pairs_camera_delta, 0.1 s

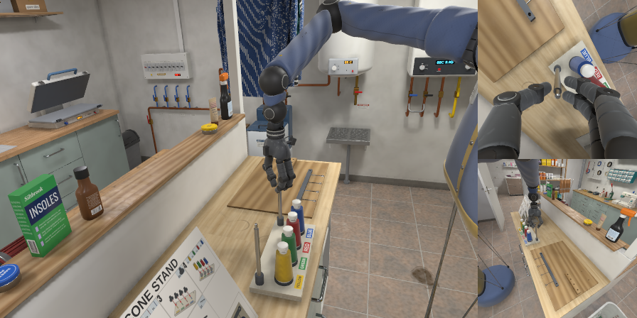R 135 88 1158, 8 92 40, 51 30 -80, 21, tips 0 -22 176, 15 22 178, -15 21 177. Base. Camera 1600, -7 -92 -39

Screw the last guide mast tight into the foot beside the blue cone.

position x=+2 y=+0 z=-2 rotation rx=-2.3 ry=-22.3 rz=-9.9 grip=-1 thumb thumb_x=+0 thumb_y=+1 thumb_z=+0 index index_x=+0 index_y=+0 index_z=+0 middle middle_x=+0 middle_y=+0 middle_z=+0 | base forward=+0 left=+0 turn_left=+0.0
